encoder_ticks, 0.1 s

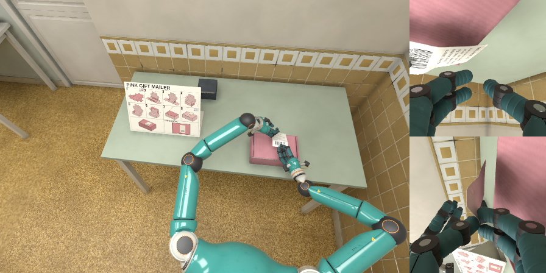R joints 135 76 -111 121 -8 -38 -59, 656 -91 140, 85 49 -19, -20 -3 -98, 0, tips 0 -6 145, 12 7 146, -12 7 146. L joints 124 43 -62 63 93 -60 -97, 736 -31 177, 45 -57 -69, 80 59 3, 12, tips 0 15 146, 12 -14 147, -12 -14 147. Torso joints 310. Base. Camera 44 100 1174, 48 16 -86, 27 -96 -3
3580,2915,785,3423,1954,1611,1381,0,0,-6,145,12,7,146,-12,7,146,3456,2540,1338,2763,3102,1366,942,12,0,15,146,12,-14,147,-12,-14,147,310,0,0,2048

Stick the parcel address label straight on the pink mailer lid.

3558,2915,792,3424,1929,1609,1390,0,0,4,140,12,0,143,-12,1,144,3470,2495,1325,2716,3097,1377,941,12,0,15,146,12,-14,147,-12,-14,147,309,0,0,2048
